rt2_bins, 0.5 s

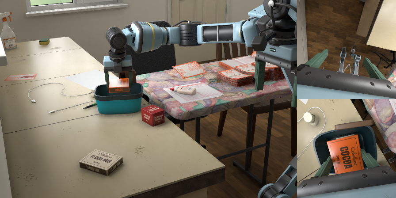R 535 -624 828, -6 -19 -98, -93 37 -1, 84. L 401 130 1015, 0 0 -100, 0 -100 0, 110. Camera 985 720 1326, -37 -85 -38, -91 41 -4

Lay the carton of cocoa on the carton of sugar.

0 125 122 82 128 128 128 69 128 128 128 128 128 128 0
